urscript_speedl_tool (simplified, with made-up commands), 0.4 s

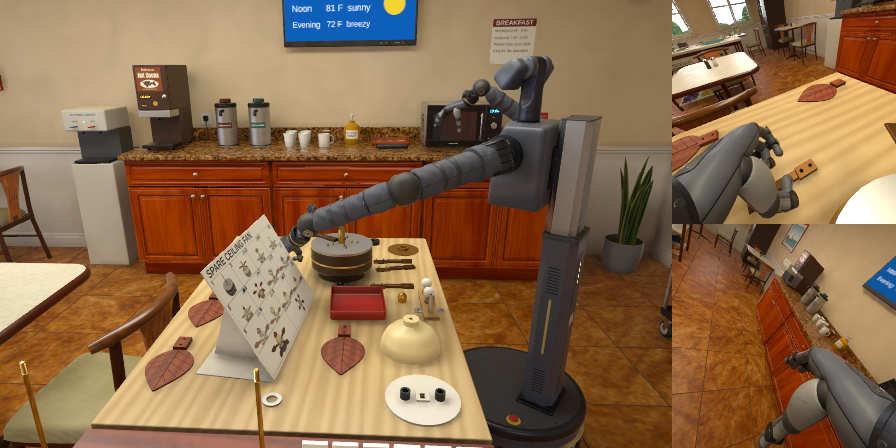R 505 262 2144, -13 99 11, -76 -17 63, 96, tips 15 -12 123, 21 106 124, 4 106 125, -13 107 122, -28 104 102. L -167 615 1448, 10 89 44, 98 0 -21, 17, tips 17 -25 107, 17 -69 107, 6 -44 74, -10 -40 66, -22 -39 59. Base. Camera 1437, 0 32 95, 100 1 0

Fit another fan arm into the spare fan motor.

right: speedl(in_tool([0.000, 0.000, 0.000, 0.00, 0.00, 0.00]), a=5)
right: rq_move(0)
right: set_thumb([0.000, 0.000, 0.000])
right: set_index([0.000, 0.000, 0.000])
right: set_middle([0.000, 0.000, 0.000])
right: set_ring([0.000, 0.000, 0.000])
right: set_little([0.000, 0.000, 0.000])
left: speedl(in_tool([-0.014, 0.001, 0.027, 0.14, 0.11, -0.25]), a=5)
left: rq_move(210)
left: set_thumb([0.000, 0.000, 0.000])
left: set_index([0.000, 0.000, 0.000])
left: set_middle([0.000, 0.000, 0.000])
left: set_ring([0.000, 0.000, 0.000])
left: set_little([0.000, 0.000, 0.000])
set_base([0.000, 0.000, 0.000])
